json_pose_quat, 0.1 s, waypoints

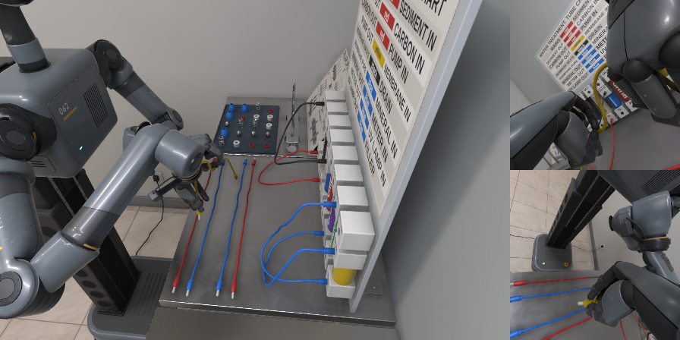R 443 -154 197, 33 -3 -94, -67 70 -26, 4, tips 16 36 123, 24 56 125, 6 57 125, -13 50 121. L 467 -9 208, 54 16 -82, -80 -20 -57, 0, tips 17 -36 108, 24 -49 109, 6 -45 64, -14 -43 56. Base. Camera 664 -667 791, -10 74 -67, 99 11 -3
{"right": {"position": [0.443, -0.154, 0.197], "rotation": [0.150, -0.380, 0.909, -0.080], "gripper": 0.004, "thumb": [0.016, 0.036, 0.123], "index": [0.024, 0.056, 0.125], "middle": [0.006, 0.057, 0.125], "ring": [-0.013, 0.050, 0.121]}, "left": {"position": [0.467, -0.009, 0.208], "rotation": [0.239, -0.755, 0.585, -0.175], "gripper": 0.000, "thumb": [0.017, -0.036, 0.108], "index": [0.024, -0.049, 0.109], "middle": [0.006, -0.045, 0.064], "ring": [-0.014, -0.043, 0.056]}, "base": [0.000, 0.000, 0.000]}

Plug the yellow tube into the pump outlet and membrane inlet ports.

{"right": {"position": [0.447, -0.140, 0.256], "rotation": [0.160, -0.351, 0.921, -0.059], "gripper": 0.000, "thumb": [0.019, 0.054, 0.117], "index": [0.023, 0.046, 0.120], "middle": [0.006, 0.049, 0.122], "ring": [-0.013, 0.051, 0.121]}, "left": {"position": [0.467, -0.007, 0.207], "thumb": [0.019, -0.049, 0.101], "index": [0.023, -0.038, 0.100], "ring": [-0.013, -0.042, 0.057]}}
